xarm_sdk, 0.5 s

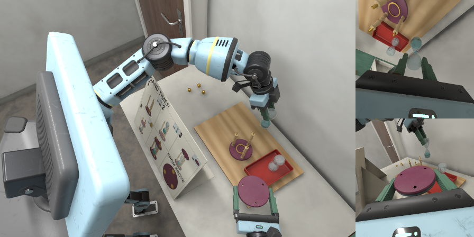R 580 -9 176, 16 98 -14, 99 -17 -1, 95. L 698 246 208, 33 -27 -91, 64 77 0, 36. Base. Camera 402 -124 886, -4 50 -86, 99 -9 -10
right.set_servo_cartesian([580.1, -9.4, 175.9, -176.6, -81.8, 77.0])
right.set_gripper_position(731)
left.set_servo_cartesian([697.7, 245.9, 208.1, 179.8, 25.2, 140.5])
left.set_gripper_position(277)
base.move(0.0, 0.0, 0.0)

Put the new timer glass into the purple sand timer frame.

right.set_servo_cartesian([579.8, -9.5, 176.2, -176.7, -81.8, 77.1])
right.set_gripper_position(649)
left.set_servo_cartesian([628.5, 204.2, 264.4, 179.7, 24.6, 143.5])
left.set_gripper_position(248)
